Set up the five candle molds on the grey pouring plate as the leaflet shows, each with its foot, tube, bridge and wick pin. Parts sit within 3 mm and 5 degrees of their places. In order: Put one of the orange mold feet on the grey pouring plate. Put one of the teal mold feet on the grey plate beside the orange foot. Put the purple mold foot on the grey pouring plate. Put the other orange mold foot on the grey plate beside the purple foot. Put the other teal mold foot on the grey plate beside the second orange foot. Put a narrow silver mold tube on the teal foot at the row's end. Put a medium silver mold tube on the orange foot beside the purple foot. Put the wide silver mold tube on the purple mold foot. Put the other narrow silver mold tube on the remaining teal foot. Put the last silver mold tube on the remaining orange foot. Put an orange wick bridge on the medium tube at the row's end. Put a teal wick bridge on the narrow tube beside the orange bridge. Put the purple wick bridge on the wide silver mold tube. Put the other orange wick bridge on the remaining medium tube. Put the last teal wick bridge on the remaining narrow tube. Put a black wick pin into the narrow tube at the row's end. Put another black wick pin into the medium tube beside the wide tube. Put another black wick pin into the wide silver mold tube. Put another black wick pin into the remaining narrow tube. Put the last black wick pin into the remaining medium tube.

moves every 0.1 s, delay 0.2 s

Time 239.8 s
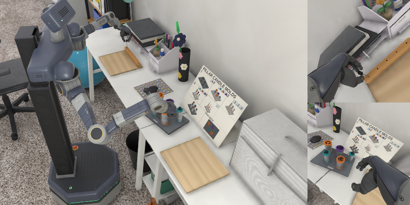C540 R506781558485597521581500559048t515515624i524578625m507579625r490540566l478540559e428763506 L439801800500600500404500473014t515467625i524439625m506439626r490460566l479461559e366753734

L499499499500501500500t500497500i500505500m500506500
Li499501500m500502499
Lt500492498i499502499m500503498r500500499
L499500500t501488496i499504498m500505497r500500497l500500498
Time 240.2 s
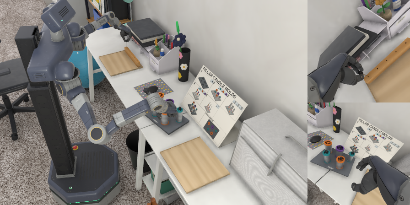C540 R506781558485597521581500559048t515515624i524578625m507579625r490540566l478540559e428763506 L439801800500600500403500475006t515465625i524444626m506444627r490460566l479461559e367753734

L499500500500501500500t501486495i499506498m500506497
Lm499507497r500500497l501500497
L499498499r500500497
L499490499r500500497l501499497
